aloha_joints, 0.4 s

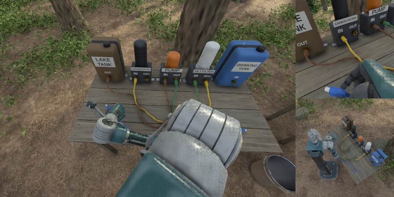R joints -5 11 -25 126 -42 -100 126, 439 -187 899, 68 -1 -73, -12 -99 -10, 6, tips 15 30 124, 16 58 125, 7 45 63, -10 43 56, -22 42 51. Torso joints 751. Base. Head -53 56. Camera 94 -59 1461, 34 -45 -83, -80 -60 0
[-0.090, 0.188, -0.428, 2.202, -0.734, -1.754, 2.194, 0.06, 0.015, 0.030, 0.124, 0.016, 0.058, 0.125, 0.007, 0.045, 0.063, -0.010, 0.043, 0.056, -0.022, 0.042, 0.051, 0.751, 0.000, 0.000, 0.000, -0.924, 0.976]

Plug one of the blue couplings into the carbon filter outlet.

[-0.110, 0.136, -0.246, 2.205, -0.726, -1.819, 2.302, 0.00, 0.017, 0.045, 0.120, 0.018, 0.045, 0.120, 0.007, 0.045, 0.063, -0.010, 0.043, 0.055, -0.021, 0.041, 0.051, 0.751, 0.000, 0.000, 0.000, -0.924, 0.976]
